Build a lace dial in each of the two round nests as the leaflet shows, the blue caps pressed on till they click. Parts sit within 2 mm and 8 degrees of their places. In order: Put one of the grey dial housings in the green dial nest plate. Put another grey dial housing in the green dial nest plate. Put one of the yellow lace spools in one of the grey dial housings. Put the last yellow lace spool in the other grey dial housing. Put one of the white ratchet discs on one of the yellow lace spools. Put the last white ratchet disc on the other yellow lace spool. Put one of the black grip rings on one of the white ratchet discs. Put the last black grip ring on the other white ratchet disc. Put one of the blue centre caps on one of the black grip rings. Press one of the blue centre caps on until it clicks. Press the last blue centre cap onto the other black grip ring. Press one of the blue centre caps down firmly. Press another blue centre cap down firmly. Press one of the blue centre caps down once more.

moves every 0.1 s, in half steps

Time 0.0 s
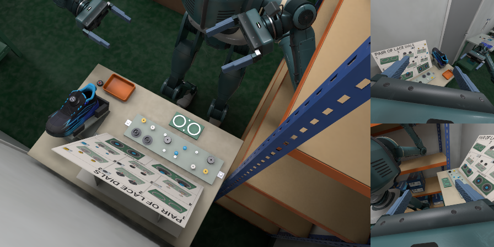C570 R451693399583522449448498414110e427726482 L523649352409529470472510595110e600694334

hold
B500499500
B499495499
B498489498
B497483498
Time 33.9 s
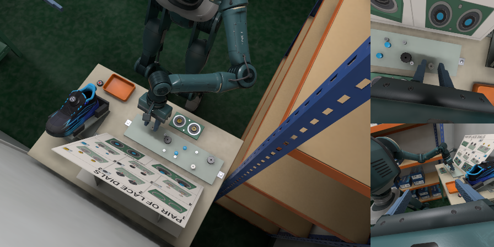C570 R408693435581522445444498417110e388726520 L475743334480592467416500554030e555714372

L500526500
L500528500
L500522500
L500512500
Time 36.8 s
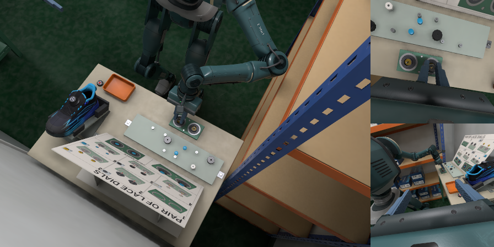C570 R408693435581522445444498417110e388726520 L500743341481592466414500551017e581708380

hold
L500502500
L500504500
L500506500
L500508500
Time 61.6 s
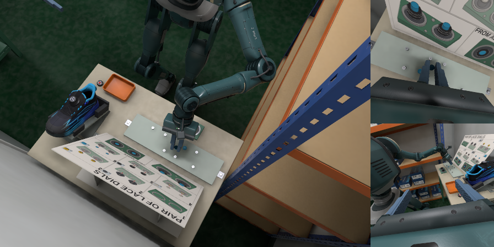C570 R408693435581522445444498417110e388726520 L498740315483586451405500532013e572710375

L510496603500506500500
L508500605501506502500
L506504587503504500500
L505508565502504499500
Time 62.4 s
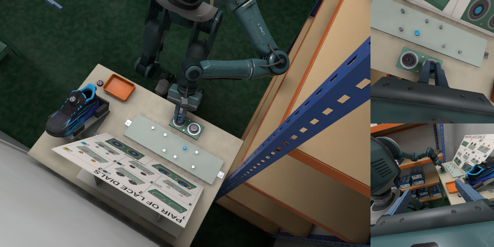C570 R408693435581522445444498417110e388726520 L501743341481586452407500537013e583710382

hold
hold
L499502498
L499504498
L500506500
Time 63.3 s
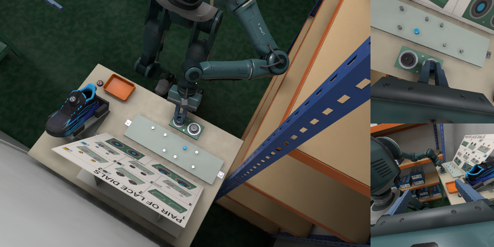C570 R408693435581522445444498417110e388726520 L501745341481586452407500537013e583710382

hold
L500510500
L500516500
L500520500
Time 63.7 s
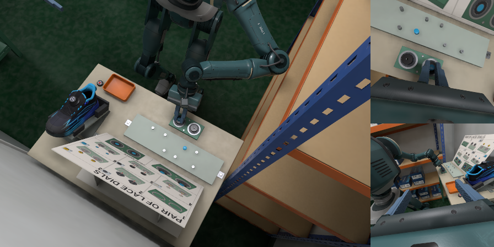C570 R408693436581522445444498417110e388726520 L501745341481585451407500537014e583710383

L500524500
hold
L501520502
hold
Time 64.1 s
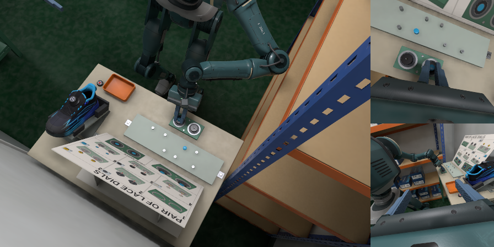C570 R408693436581522445444498417110e388726520 L501745341481585451407500537014e583711383

hold
L501512502
L501506502
L501500502
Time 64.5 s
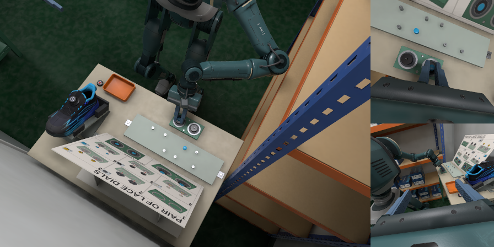C570 R408693435581522445444498417110e388726520 L501745341481585451407500537013e583711383

L501496502
L500496500
L499496498
hold
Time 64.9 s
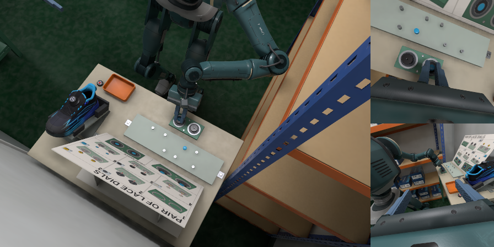C570 R408693435581522445444498417110e388726520 L501745341481586452407500537013e583710382

hold
L500496500
L500492500
L500492500
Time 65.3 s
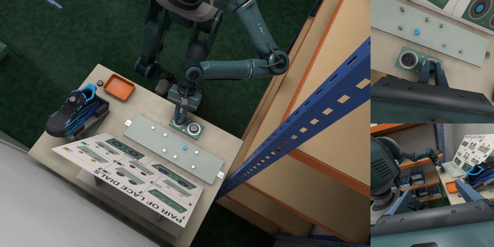C570 R408693435581522445444498417110e388726520 L501744341481586452407500537013e583710382

hold
hold
hold
L500504500
L500506500
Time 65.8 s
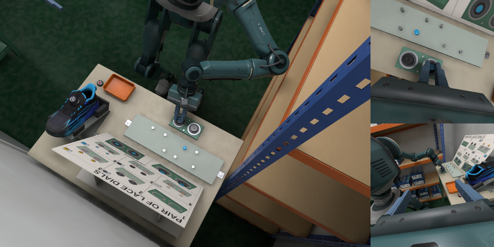C570 R408693435581522445444498417110e388726520 L501744341481586452407500537013e583710382

L500506500
L500506500
L500506500
L500506500
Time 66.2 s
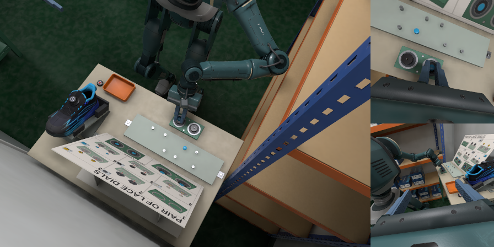C570 R408693435581522445444498417110e388726520 L501745341481586452407500537013e583710383

L500504500
hold
hold
L500500500500500500512
hold
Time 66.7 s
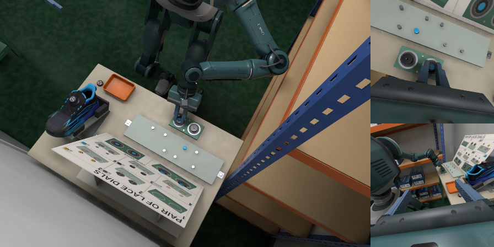C570 R408693435581522445444498417110e388726520 L501745341481586452407500537021e583711383

hold
hold
L500496500
L500486500
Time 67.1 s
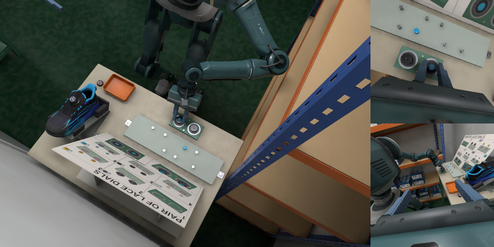C570 R408693435581522445444498417110e388726520 L501745341481586452407500537025e583711383

L500480500
L499486498
L499494498
hold
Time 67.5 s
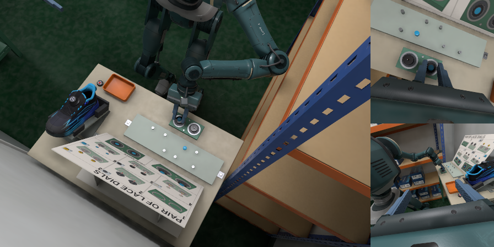C570 R408693435581522445444498417110e388726520 L500742341481586452407500537025e583710382

hold
L500500500500500500475
hold
hold
hold
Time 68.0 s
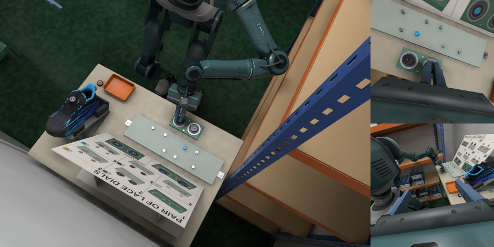C570 R408693435581522445444498417110e388726520 L500742341481586452407500537002e583710382

hold
hold
hold
L500506500
L500512500
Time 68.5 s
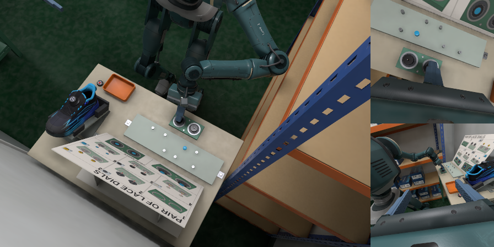C570 R408693435581522445444498417110e388726520 L500742341481586452407500537000e583710382

L500510500
hold
hold
L500510500
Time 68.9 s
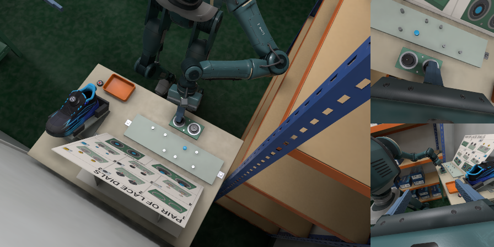C570 R408693435581522445444498417110e388726520 L500743341481586452407500537000e583710382

L500516500
L500524500
L500530500
hold
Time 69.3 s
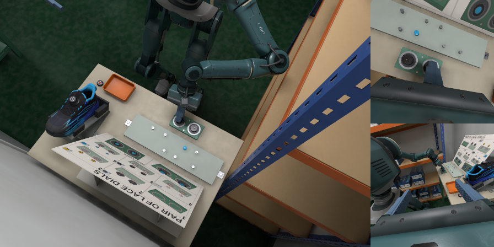C570 R408693436581522445444498417110e388726520 L500744341481585450407500537000e583710383

hold
hold
L501514502
L503502500
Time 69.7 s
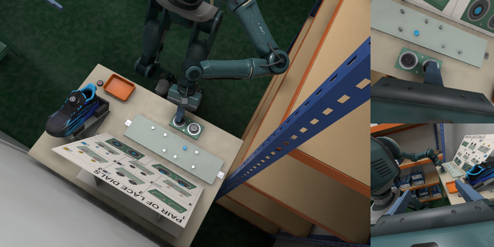C570 R408693436581522445444498417110e388726520 L500743341481585451407500537000e583710383

L500500500
L500498500
L500490500
L502480496
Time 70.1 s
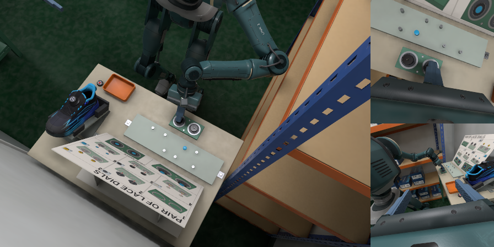C570 R408693435581522445444498417110e388726520 L500743341481586452407500537000e583710382

L505480477504498499500
L511488450506494498527
L515498425509492496500
L519500413512490496500
